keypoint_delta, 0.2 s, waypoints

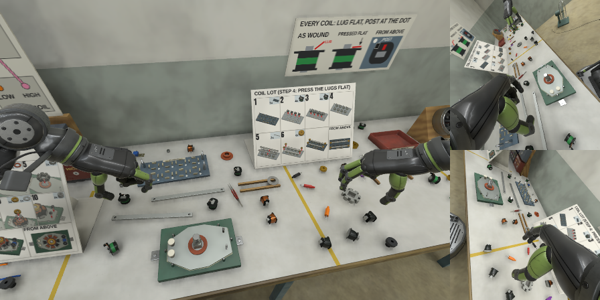R 338 398 300, -1 100 1, -84 -1 54, 72, tips 15 3 124, 24 91 126, 6 91 125, -10 40 66, -21 39 60. L -221 378 278, 0 100 -1, -96 0 -27, 37, tips 15 -11 114, 15 -83 115, 6 -43 74, -10 -40 66, -21 -39 60. Base. Head 6 41. Camera 1383, 0 66 75, 100 0 0

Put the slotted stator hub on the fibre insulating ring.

R528515534491500506515500498t500507500i499496500m500497500r500501499l500500499 L500500500496500499504500501t500500500i500500500m500500500l500500500 B500500500 E501500
